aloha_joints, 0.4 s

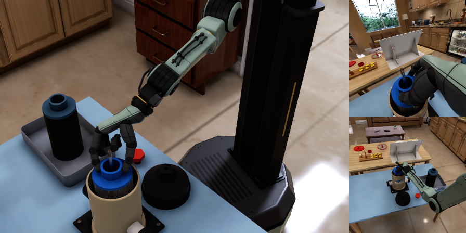R joints -31 12 78 -25 -41 88, 673 322 261, 35 59 -73, 86 -51 0, 32, tips 20 21 148, 20 90 150, 8 54 76, -13 51 68. Torso joints 843. Camera 904 1093 1155, -35 -65 -67, -88 47 1
[-0.539, 0.215, 1.367, -0.436, -0.708, 1.544, 0.28, 0.020, 0.021, 0.148, 0.020, 0.090, 0.150, 0.008, 0.054, 0.076, -0.013, 0.051, 0.068, 0.843]

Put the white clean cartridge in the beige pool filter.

[-0.540, 0.215, 1.364, -0.439, -0.709, 1.546, 0.30, 0.019, 0.018, 0.148, 0.020, 0.093, 0.150, 0.008, 0.054, 0.076, -0.013, 0.051, 0.068, 0.842]
